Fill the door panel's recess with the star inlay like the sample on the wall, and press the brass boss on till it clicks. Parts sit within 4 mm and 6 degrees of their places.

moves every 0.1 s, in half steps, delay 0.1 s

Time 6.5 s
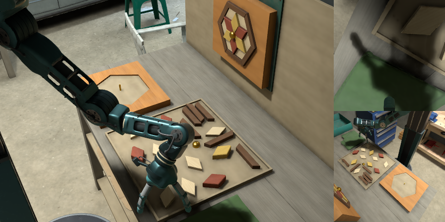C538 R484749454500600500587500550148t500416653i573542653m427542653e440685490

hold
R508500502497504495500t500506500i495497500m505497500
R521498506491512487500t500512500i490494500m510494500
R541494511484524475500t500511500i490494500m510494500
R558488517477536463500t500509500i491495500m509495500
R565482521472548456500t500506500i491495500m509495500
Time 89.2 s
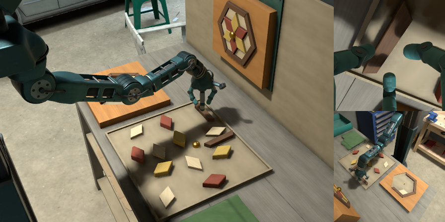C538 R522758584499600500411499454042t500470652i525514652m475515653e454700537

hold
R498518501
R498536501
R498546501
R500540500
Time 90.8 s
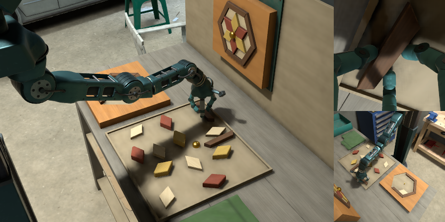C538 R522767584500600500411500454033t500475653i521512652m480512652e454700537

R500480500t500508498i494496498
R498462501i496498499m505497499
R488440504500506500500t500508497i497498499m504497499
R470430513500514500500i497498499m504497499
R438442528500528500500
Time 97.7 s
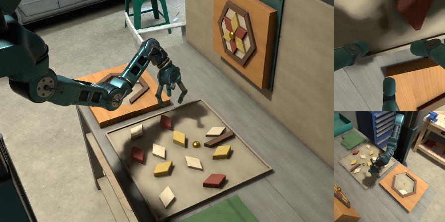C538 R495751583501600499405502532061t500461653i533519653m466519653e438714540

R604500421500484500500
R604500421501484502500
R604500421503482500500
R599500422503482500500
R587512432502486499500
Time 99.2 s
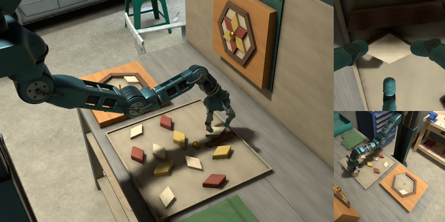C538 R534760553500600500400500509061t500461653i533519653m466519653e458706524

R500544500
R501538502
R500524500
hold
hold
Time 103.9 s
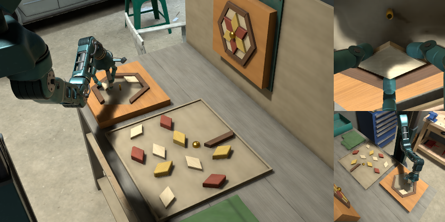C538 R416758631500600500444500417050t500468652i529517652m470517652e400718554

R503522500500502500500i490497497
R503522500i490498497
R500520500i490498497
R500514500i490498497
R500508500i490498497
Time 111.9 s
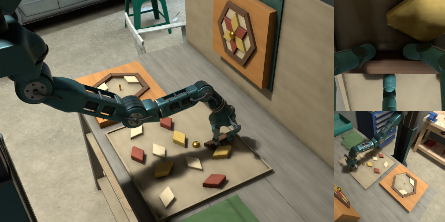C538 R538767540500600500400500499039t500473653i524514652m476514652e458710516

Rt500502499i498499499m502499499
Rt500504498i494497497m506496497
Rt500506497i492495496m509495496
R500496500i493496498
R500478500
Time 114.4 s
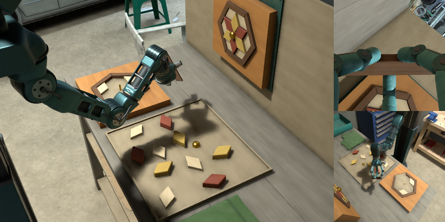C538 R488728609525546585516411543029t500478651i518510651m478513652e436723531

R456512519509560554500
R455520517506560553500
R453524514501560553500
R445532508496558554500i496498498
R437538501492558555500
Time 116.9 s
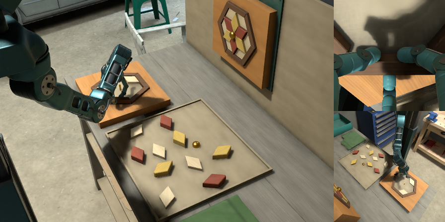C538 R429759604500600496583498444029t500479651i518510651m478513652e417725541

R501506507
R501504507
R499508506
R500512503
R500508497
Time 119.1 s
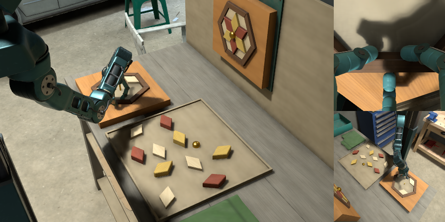C538 R429762605500600496583498444036t500475651i522513651m475514653e417725541

R498496491512498496500
R498498491515498496500
R499500493
R499500496502500499500i499499500
hold
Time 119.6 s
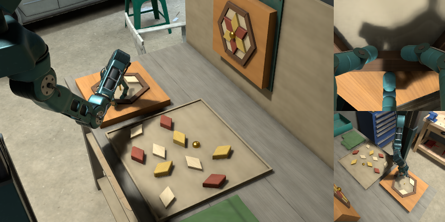C538 R429761604502600504583501445037t500474651i522513651m476514653e416728537

hold
R500502497500500500500t500502501i498499501m504497500
Ri502501501
hold
Rt500501499i497498499m503498498
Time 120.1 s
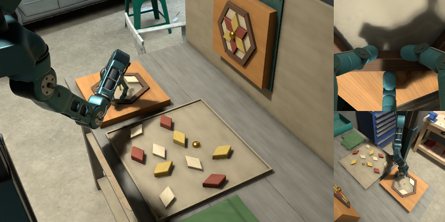C538 R428761604503600505583500445034t500475652i523513652m478512653e415729537

Rt500504498i492495497m507496496
hold
Rt500505498i492495497m507496497
hold
Rt500503499i494497498m505497498
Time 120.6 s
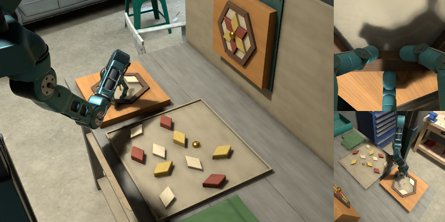C538 R429761604503600505583500445031t500476651i521512652m480512651e415729537

hold
hold
R499490498
R499478498498500501500
R502470499495500504500
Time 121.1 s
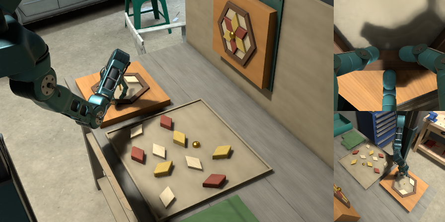C538 R428759604503600504583500445025t500478651i517510650m483510650e416728537

R503470500492500506500t500502500i497498499m503498499
R503480500t500503499i497498499m503498499
Rt500498502i505503503m495503503
hold
Rm495503503
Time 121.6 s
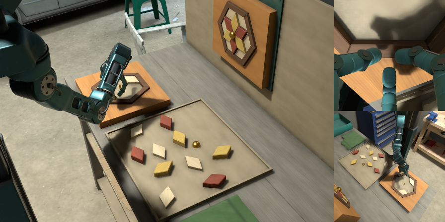C538 R429755604500600501583500445026t500478652i518510652m482510652e418726540

R502496499t500495501i506503501m494503501
R503482498500502500500t500490500i509505500m491505500
R510472490500506500500t500485500i513507500m487508500
R528480465500520500500
R552494436500534500500
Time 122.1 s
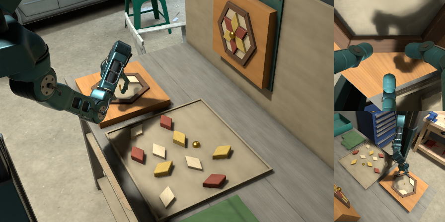C538 R431751601500600501580500440056t500463652i531518653m469518653e419726539

R575500414500548500500
R588500401498558501500
R593502394498562501500
R593502392498562501500
R593500392499562498500
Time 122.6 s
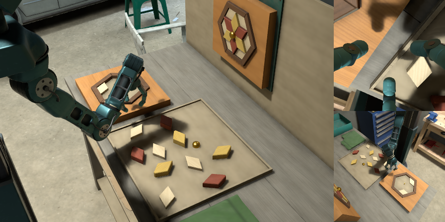C538 R453751576499600501542501409061t500461652i533519653m467519653e424733522

R593500394499562498500
R594502393497562500500
R594502393497560500500
R594500393499560498500
R591500393499562498500
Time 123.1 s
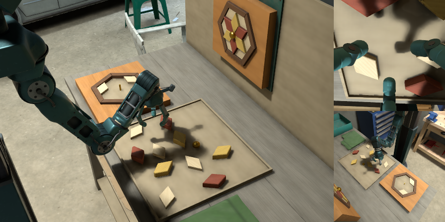C538 R477752549499600501488501401061t500461652i533519653m467519653e429735508

R593500394497562500500
R593500394497560500500
R594500393499560498500
R591504396499560498500
R581512409499554498500
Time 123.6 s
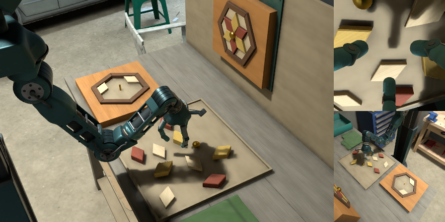C538 R500752521499600501438500422061t500461652i533519653m467519653e437733498

R564522429499542498500
R538536458499524498500
R518538484499510498500
R503526498
hold
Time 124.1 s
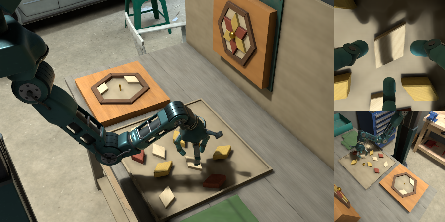C538 R510759510500600501423500436061t500461652i533519653m467519653e438732495

hold
hold
R500516500
R500532500
R498542501
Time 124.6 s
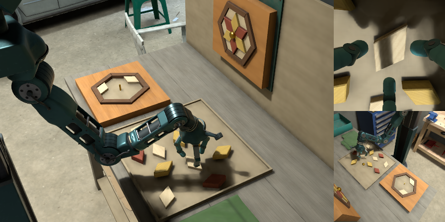C538 R509762511500600500423500436061t500461652i533519653m467519653e437733495

R500538500
R500524500
R500508500
hold
hold
Rt500503500i497498500m503498500
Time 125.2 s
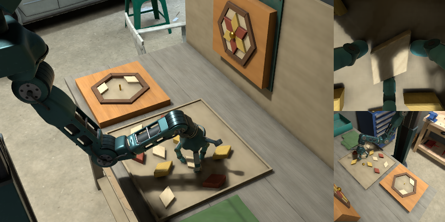C538 R509767511500600500423500436061t500461652i533519653m467519653e435734495

Rt500505500i495497500m505497500
Rt500505500
Rt500501500i499499500m501499500
Rt500503499i495497498m505497498
Rt500507498i491495497m509495497
R500498500t500509497i489494496m511494496
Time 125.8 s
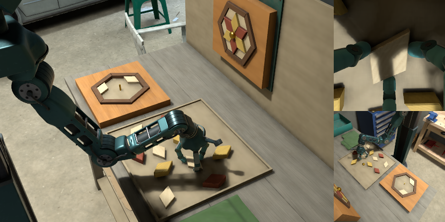C538 R509767511500600500423500436051t500465652i529517652m471517652e435734495

R500480500
R500458503
R491434515500496500500m509495497
R477426533498492501500
R459440565500486500500
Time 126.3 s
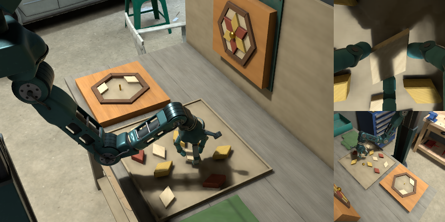C538 R507756514500600500425500434050t500465652i528516652m472516652e438732496

R440466595500480500500
R428488612500474503500
R425496615500472503500
R423498616501474502500
R423500616502474499500i492494497m508494497
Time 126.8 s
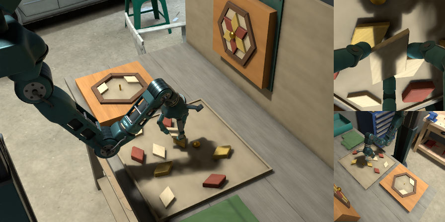C538 R490751541500600500440500420050t500465652i528516652m472516652e432734507

R426500616500474500500i492494497m508494497
R426500616501472502500i492494497m508494497
R424498618501472502500i492494497m508494497
R426498616501474502500i492494497m508494497
R426500616501474502500i492494497m508493497
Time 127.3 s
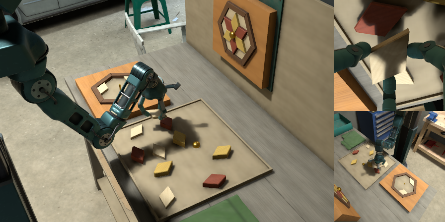C538 R471751571500600499461499408050t500465652i528516652m472516652e425733520

R423500616503474500500i492493497m508493497
R423498616503474500500i492493497m507493497
R425498615502472499500t500509497i493493497m507493497
R426500616500472500500i493493497m507493497
R426500616501474502500i493493497m507493497
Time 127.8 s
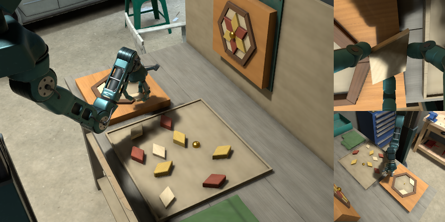C538 R451751601500600499485499401050t500465652i528516652m472516652e420728535

R426498616503474500500i493493498m507493498
R425498615503474500500i493493498m507493498
R425498615503472500500i493493498m507493498
R426500614503474500500i493493497m507492497
R436504603503476500500i493493497m507492497
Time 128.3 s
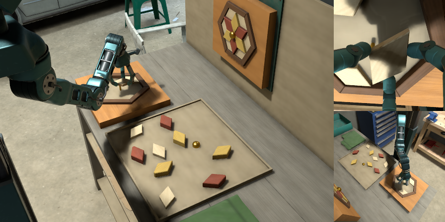C538 R431751631500600499508499400050t500465652i528516652m472516652e414714554

R449512583503482500500i493493497m507492497
R471526551503488500500i493493497m507492497
R489534521i493493497m507492497
R499526506i493493497m507492497
Ri493493497m507492497
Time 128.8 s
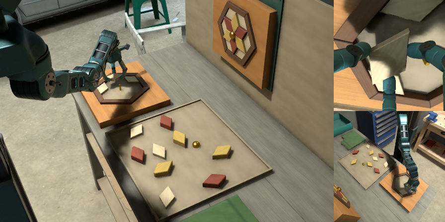C538 R424757643500600500518500402050t500465652i528516652m472516652e411705562

Ri493493497m507492497
Ri494493497m506492497
Ri494492497m506492497
Ri494492498m506492498
Ri494492498m506492498
R502500499i494492498m506492498
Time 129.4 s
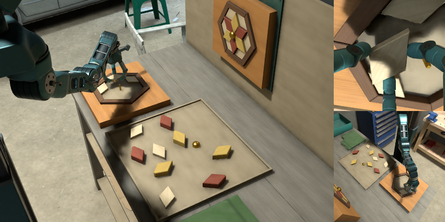C538 R424757643500600501518501402050t500465652i528516652m472516652e411705561

Ri494492497m506492497
Ri494492497m506492497
Ri494492497m506492497
Ri494492498m506492498
R502502499500498497500i494492498m506492498
R500510497501498492500i494492498m506492498
R499516498500498490500i494492497m506492497
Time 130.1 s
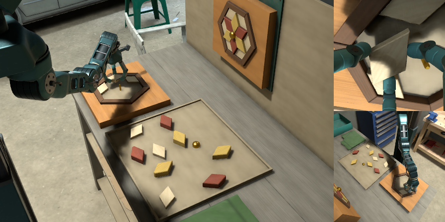C538 R424758643502600501518500402050t500465652i528516652m472516652e411706561

R499518498501498494500i494492497m506492497
R500516500502490499500i494492497m506492497
R502516499500476500500i494492498m506492498
R503512500500466500500i495492498m506492498
R503510500500462500500i495492498m506492498
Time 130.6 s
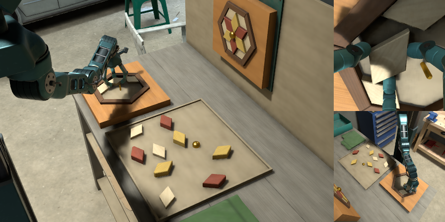C538 R424762642505600501533500406050t500465652i528516652m472516652e411706561

R500508500501470502500i494492497m506492497
R498502501501484502500i494492497m506492497
Ri495492497m505492497
Ri495492498m505492498
Ri495492498m505492498
Ri495492498m505491498
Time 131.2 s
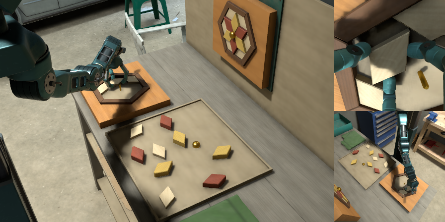C538 R424763643504600503546501411051t500465652i528516652m471517652e413704562

Rt500507498i496494498m504494498
Rt500502500i499498500m501498500
Rt500499500i501500500m499500500
Rt500499500i501501500m499501500
Rt500498500i502501500m498501500
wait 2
Ri502501500m498501500
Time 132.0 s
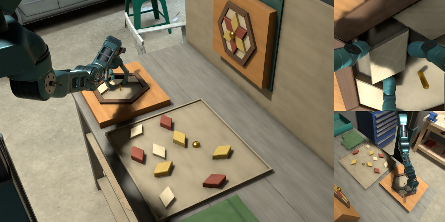C538 R424763643504600502545501411056t500462652i531518652m469518652e413704562

R502500499i502501500
R502498499506502508500i502501500m498501500
R503496498514502517500
R503494498523502520500
R503494498529500518500
R500494500530500515500
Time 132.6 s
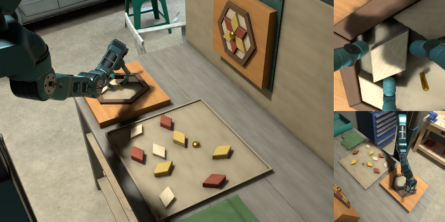C538 R424762643492598517543519412059t500462652i533519652m467519652e415712555

R497494505524500511500
R491496517513500507500
R487500525
R488500527
R490502520
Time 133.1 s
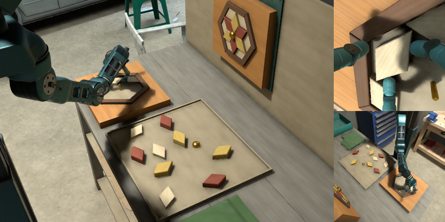C538 R422761647486595528542531415059t500462652i533519652m467519652e416714554

R493498513
R495500507
hold
R502500499
R503498495
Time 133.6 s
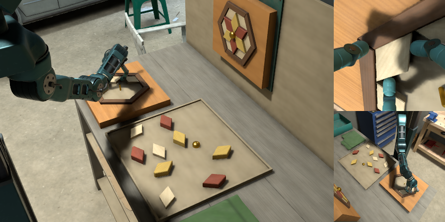C538 R421761649486595528542531415060t500462652i533519652m467519652e415712555

R504496492
R502496493
hold
hold
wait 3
R500480500t500499500i501500500
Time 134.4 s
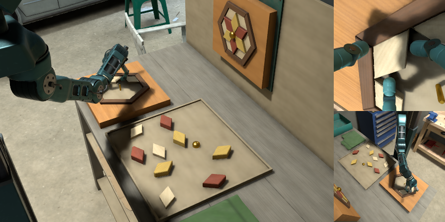C538 R422761648486595528542531415060t500462652i533519652m467519652e416713554

R503462498502500499500
R513452495503494490500
R529458488504488479500
R555466480509480463500
R575478469512472447500
